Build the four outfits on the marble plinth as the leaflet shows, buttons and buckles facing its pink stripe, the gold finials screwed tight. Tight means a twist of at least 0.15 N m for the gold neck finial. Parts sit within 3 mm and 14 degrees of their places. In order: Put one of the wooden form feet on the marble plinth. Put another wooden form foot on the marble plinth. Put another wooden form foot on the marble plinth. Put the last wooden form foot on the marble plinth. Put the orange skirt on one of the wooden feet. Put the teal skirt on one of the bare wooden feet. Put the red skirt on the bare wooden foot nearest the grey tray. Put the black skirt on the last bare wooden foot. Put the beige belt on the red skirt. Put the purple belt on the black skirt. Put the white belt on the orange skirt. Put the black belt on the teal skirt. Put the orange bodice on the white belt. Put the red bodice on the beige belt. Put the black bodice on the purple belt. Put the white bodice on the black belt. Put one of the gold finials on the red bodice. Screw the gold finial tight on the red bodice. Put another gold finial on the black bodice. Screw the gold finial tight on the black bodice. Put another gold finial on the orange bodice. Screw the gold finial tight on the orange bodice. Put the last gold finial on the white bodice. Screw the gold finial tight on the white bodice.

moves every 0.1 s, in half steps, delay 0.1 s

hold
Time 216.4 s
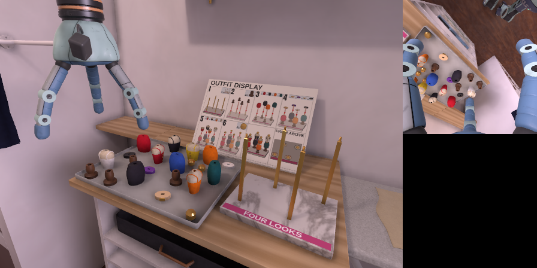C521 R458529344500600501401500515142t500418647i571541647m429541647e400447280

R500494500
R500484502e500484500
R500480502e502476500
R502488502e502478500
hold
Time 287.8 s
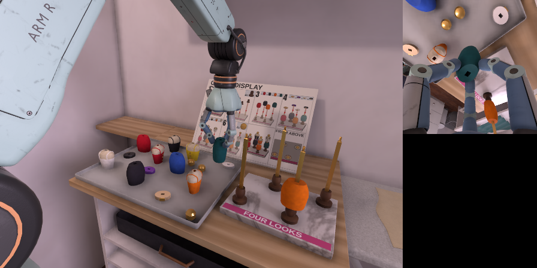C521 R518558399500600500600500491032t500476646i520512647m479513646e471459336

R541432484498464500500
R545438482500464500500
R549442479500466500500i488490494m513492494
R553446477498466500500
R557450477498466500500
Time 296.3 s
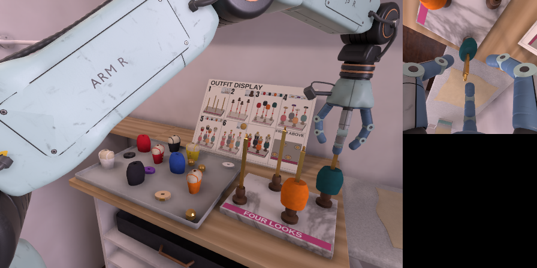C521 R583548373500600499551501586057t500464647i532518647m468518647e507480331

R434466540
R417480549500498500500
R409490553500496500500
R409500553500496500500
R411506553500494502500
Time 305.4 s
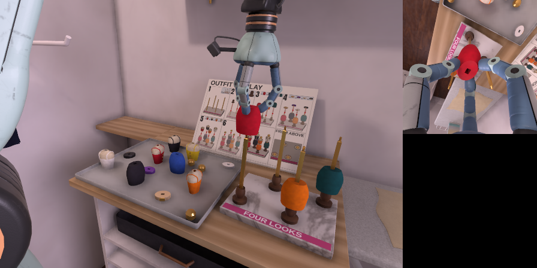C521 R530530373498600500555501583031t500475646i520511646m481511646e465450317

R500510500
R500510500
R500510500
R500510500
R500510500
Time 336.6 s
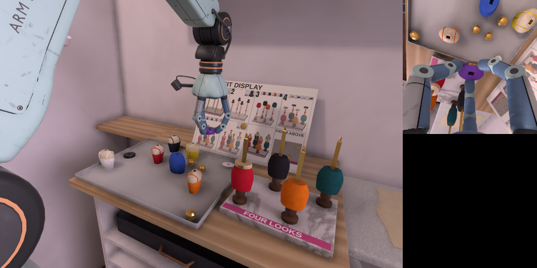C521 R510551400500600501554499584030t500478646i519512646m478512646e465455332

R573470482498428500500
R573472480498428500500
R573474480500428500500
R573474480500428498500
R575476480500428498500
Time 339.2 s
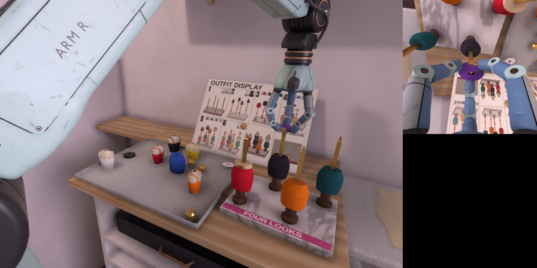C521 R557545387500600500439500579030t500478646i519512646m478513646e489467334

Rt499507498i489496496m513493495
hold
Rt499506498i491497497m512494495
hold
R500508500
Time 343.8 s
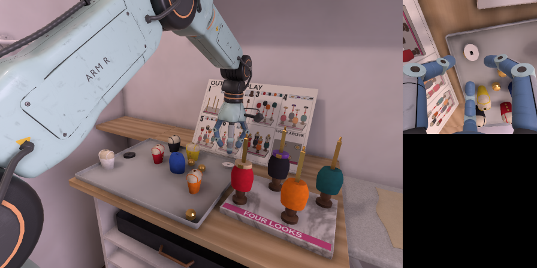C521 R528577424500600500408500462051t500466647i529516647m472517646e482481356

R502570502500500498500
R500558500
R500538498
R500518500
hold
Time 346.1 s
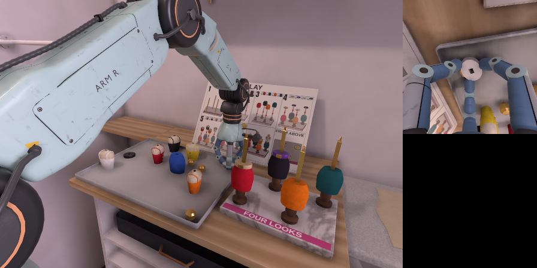C521 R528592424501600500408501462031t500478646i521512646m479512646e485488360

R503422490500526500500
R505412482500548500500t500508497i489493495m511496496
R509416476500562500500t500507497i490494496m510497496
R511432475498570502500t500508497i489493495m511496496
R512442473498574502500t500509496i487492494m512494495
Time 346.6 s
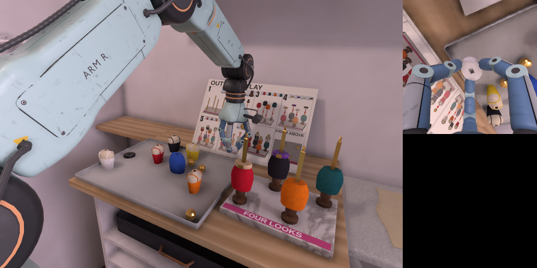C521 R529573421501600501400501493031t500478646i521512646m479512646e482478353

R512448469500574500500i486492494m513494495
R512452465500574500500
R514454465500574500500
R516458461498574500500
R516460459498572500500
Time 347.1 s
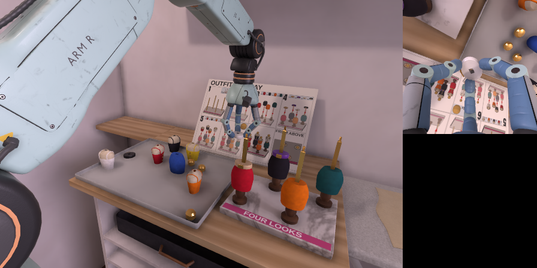C521 R533558412500600501420500559031t500478646i521512646m479512646e481470345

R516462457500574500500
R517464455500574500500
R519468455500572500500
R519470453500574500500
R521472449498576500500
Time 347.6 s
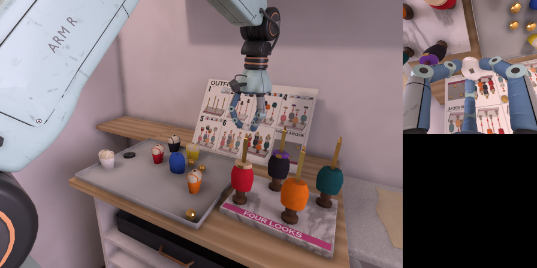C521 R537548400501600501476499597031t500478646i521512646m479512646e480464337

R521472449498574500500
R519476449500574502500
R521478449500574500500
R521480447498574500500
R521482447500572500500
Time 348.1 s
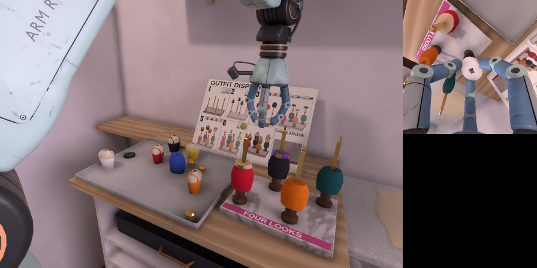C521 R543541386500600501546499589031t500478646i521512646m479512646e479459329

R521486447500572500500
R521486443498572500500
R526488435498572500500
R528490427498570500500
R528498427500552500500
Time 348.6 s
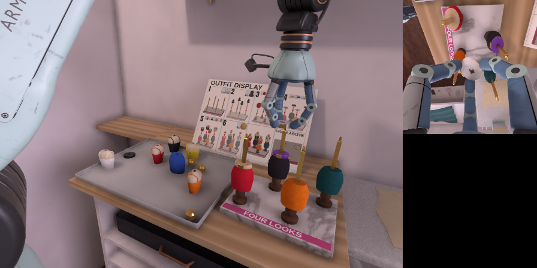C521 R549537370500600500592500538031t500478646i521512646m479512646e478455322

R526506435500530500500
R516518459498514500500t500507498i488493495m511496496
R507524484t500505498i490495496m509497497
R502516498
R500506500t500506498
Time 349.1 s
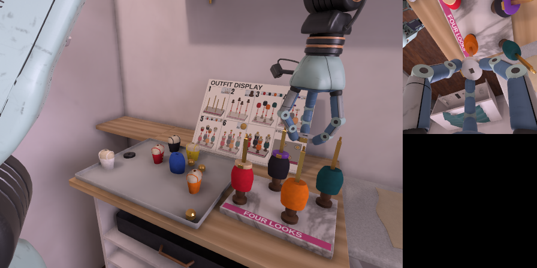C521 R555539356500600500599500511031t500478646i521512646m479512646e479454318

hold
hold
hold
R502500498500504500500
R502500496500506500500
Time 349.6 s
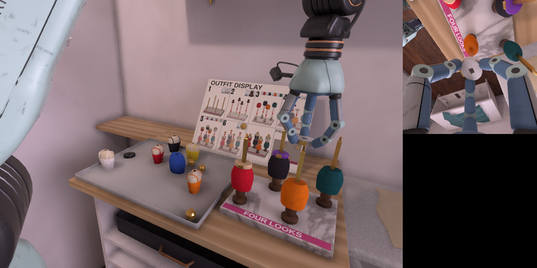C521 R555540356500600500599500511032t500478646i521512646m479512646e480454318

R502504496
R502508500
R500510500
R500510500
R500510500
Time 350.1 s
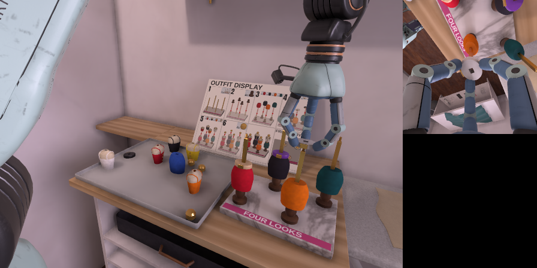C521 R555542355500600500600500509032t500478646i521512646m479512646e480455318

R500512500
R500510500
R500510500
R498510500
R498508500
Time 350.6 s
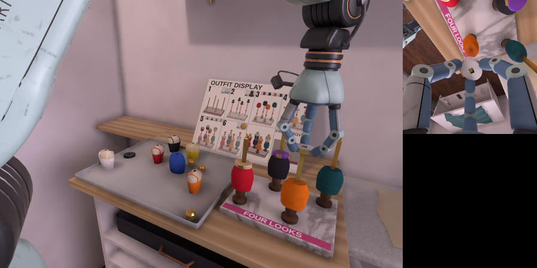C521 R555545355500600500600500509032t500478646i521512646m479512646e481455318

R500504500
hold
hold
R500526500
R500552500
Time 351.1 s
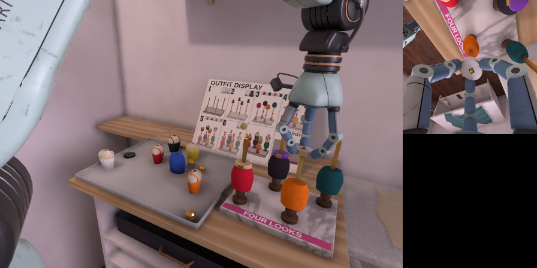C521 R555546355500600500600500509032t500478646i521512646m479512646e481455318

R500564502
R500564500
R500550500
R500534500t500504498i492496497m507497497
R500516500t500501499i497499499m502499499
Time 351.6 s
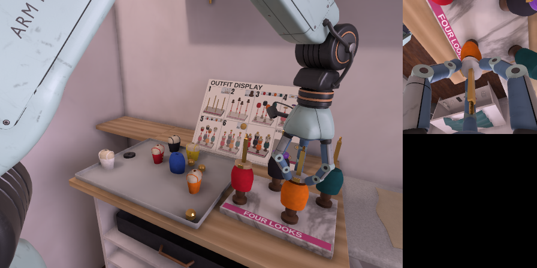C521 R555562355500600500600500509032t500477646i521512646m479512646e485458321

Rt500499500i501501500m499501500
Rt500497500i503502500m497502500
Rt500495500i504502500m496503500
Rt500492500i506503500m494504500
Ri504502500m496502500
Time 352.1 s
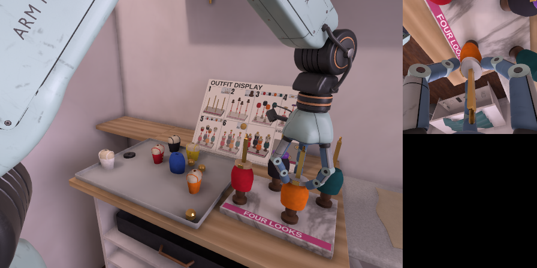C521 R555563355500600500600500509040t500473646i525514646m475515646e486459321

hold
hold
hold
R500478500t500497500i503502500m497502500
R500450500
R498422502
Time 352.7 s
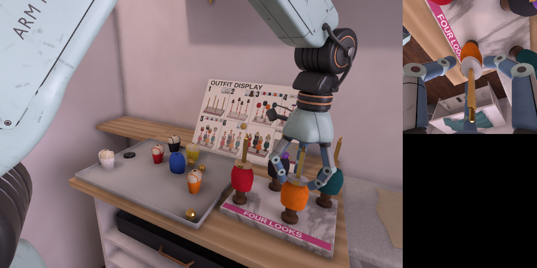C521 R555561355500600500600500509049t500467646i528516646m472516646e485458321

R492406506
R473406519
R454418533500498500500
R433442546
R421462556500496502500
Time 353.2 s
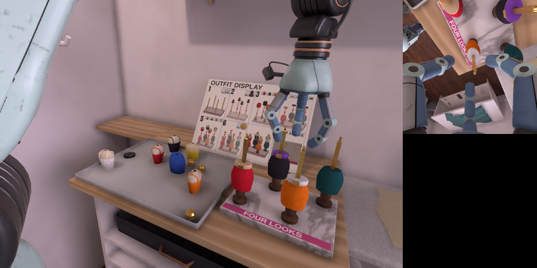C521 R549538359501600500600499510055t500465646i531518646m470518646e476453318

R415480559500494502500
R414494561500494500500
R414502561500494500500
R412510561500494502500
R412516561502494502500
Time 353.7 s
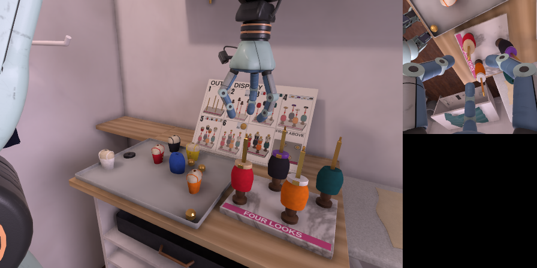C521 R526533376501600500599499514055t500465646i531518646m469518646e464449318

R412520561502494502500
R414522561502494502500
R414526561500494502500
R414528561500494500500
R417530559502494500500
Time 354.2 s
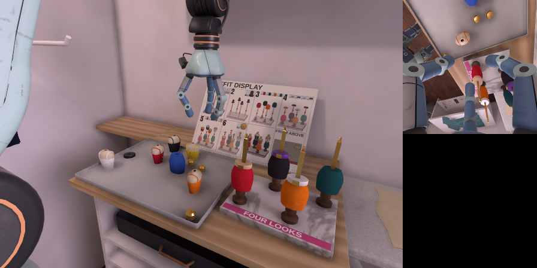C521 R502539393500600500598500520055t500465646i531518646m469518646e458450322

R417532559502494502500
R419534560502494502500
R416538561502494500500
R419538560502494500500
R417538557500494502500
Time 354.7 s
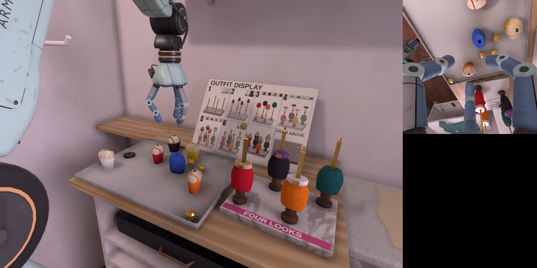C521 R479548409501600500597499525055t500465646i531518646m469518646e455453331

R419540558500494502500
R421542558502494502500
R421544558502494500500
R421546558502496500500
R423548556502496502500
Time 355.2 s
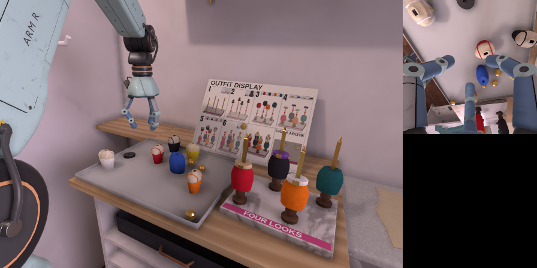C521 R456559425501600499595500531055t500465646i531518646m469518646e449461346

R429548550
R442544543
R464538528
R483532513
R496516502
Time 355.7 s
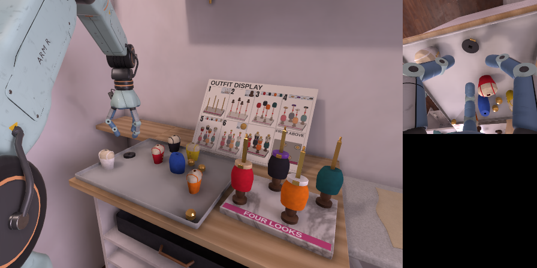C521 R439571437500600500595500533055t500465646i531518646m469518646e442472358

R500506498
hold
hold
R500526502500498500500
R500552502
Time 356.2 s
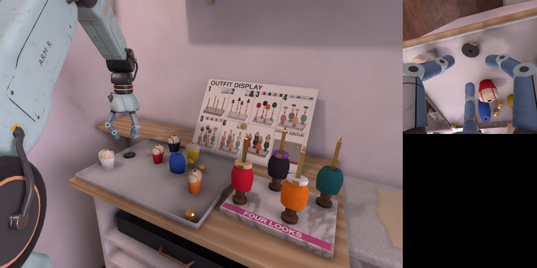C521 R438574438500600500595500533055t500465646i531518646m469518646e442473359

R498568502500498498500
R498570502
R500558502500498500500
R500538500
R500520500
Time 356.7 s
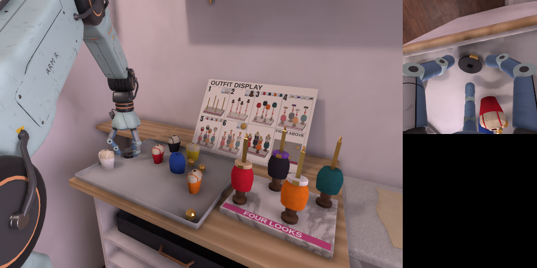C521 R438590438500600500594500534055t500465646i531518646m469518646e442480365

hold
hold
Rt500504501i497498501m503498501
hold
R500504498t500505500m504498500
Rt500506500i496497500m505497500
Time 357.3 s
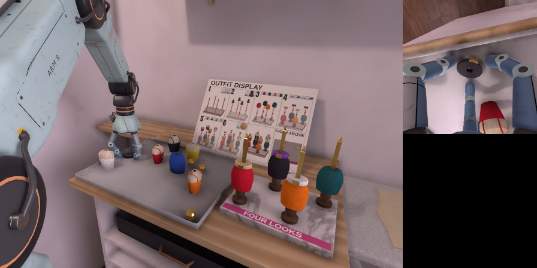C521 R438592438500600500594500535051t500467647i529517647m471517647e442480366

Rt500506500i495497500m505497500
Rt500506500m504497500
Rt500506500i496498500m504497500
Rt500506500i496498500m505497500
Rt500506500i496498500
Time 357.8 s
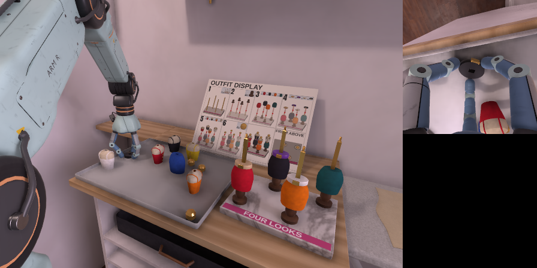C521 R438592438500600500594500535038t500475647i524514647m477513647e442480366

Rt500506500i498499500m505497500
Rt500504498i496498498m504498498
Rt500507496i490494495m509494495
Rt500511494i485491493m514491492
hold
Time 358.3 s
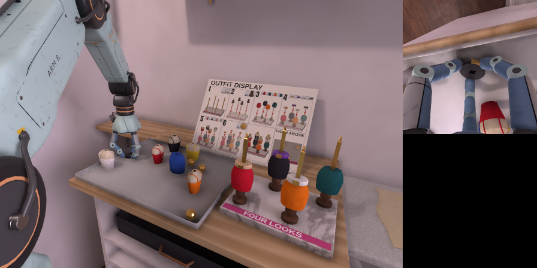C521 R438592438500600500594500535031t500478646i522513646m480512646e442480366

Rt500511496m513493494
Ri487493495
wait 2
R502482498
R508460496
R531440486500496500500
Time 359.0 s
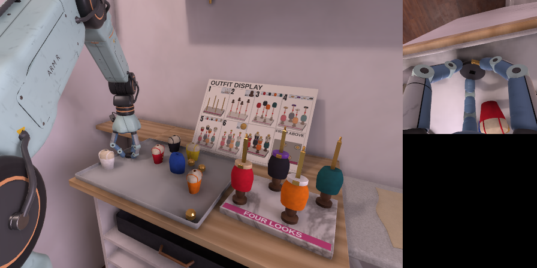C521 R438591438500600500594500535031t500478646i522513646m480512646e442480365

R553432475500492500500
R570434468500484500500
R578440462498478500500
R580448460498472500500
R580454462500466500500
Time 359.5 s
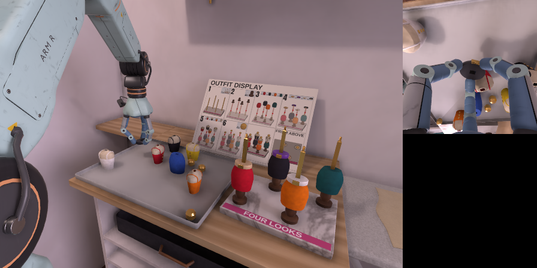C521 R453574431500600500589500545031t500479646i522513646m480512646e448468355

R578460464500464500500
R576464464498464500500
R574466466498464500500
R574468466498464498500
R572468466498466498500
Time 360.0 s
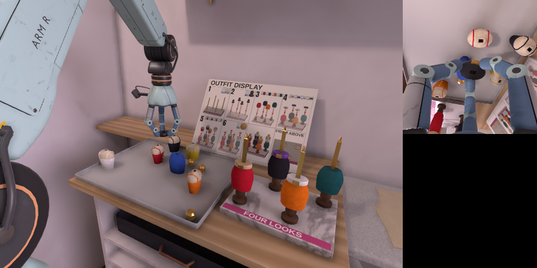C521 R474563421499600501569500572031t500479646i522513646m480512646e456461345

R574470466500464500500i486492494
R576470466500464500500
R576472464500464500500
R576472464500464500500
R576474464498464498500
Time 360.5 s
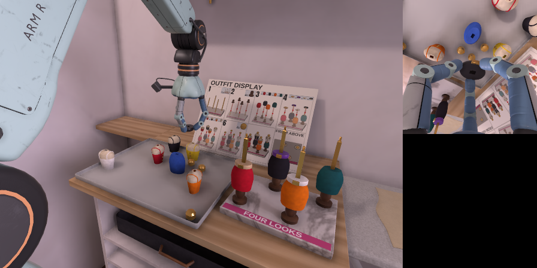C521 R495554412500600501542499591031t500479646i522513646m480512646e462458338

R576474466498464498500
R576476466498464500500
R576476464500464500500
R576476464500464500500
R576478464500464500500
